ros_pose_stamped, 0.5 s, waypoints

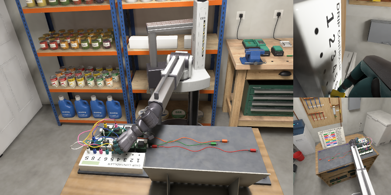R 796 -475 76, -28 -77 -57, 94 -35 1, 0, tips 16 40 121, 16 61 122, 7 32 69, -8 29 63, -17 31 56. Base. Camera 1678 -335 925, -84 4 -54, 9 99 -7
pose: {position: {x: 0.7960, y: -0.4746, z: 0.0764}, orientation: {x: 0.729, y: 0.505, z: -0.378, w: 0.266}}
gripper: {position: 0.0000}
thumb: {thumb_x: 0.0157, thumb_y: 0.0401, thumb_z: 0.1214}
index: {index_x: 0.0158, index_y: 0.0614, index_z: 0.1220}
middle: {middle_x: 0.0069, middle_y: 0.0324, middle_z: 0.0694}
ring: {ring_x: -0.0081, ring_y: 0.0287, ring_z: 0.0634}
little: {little_x: -0.0173, little_y: 0.0309, little_z: 0.0559}
base: {forward: 0.0000, left: 0.0000, turn_left: 0.000}

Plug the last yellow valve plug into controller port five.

pose: {position: {x: 0.7930, y: -0.4754, z: 0.0657}, orientation: {x: 0.729, y: 0.506, z: -0.379, w: 0.263}}
thumb: {thumb_x: 0.0218, thumb_y: 0.0707, thumb_z: 0.1036}
index: {index_x: 0.0228, index_y: 0.0274, index_z: 0.1060}
middle: {middle_x: 0.0069, middle_y: 0.0325, middle_z: 0.0690}
ring: {ring_x: -0.0077, ring_y: 0.0291, ring_z: 0.0628}
little: {little_x: -0.0169, little_y: 0.0310, little_z: 0.0565}
base: {forward: 0.0000, left: 0.0001, turn_left: 0.000}
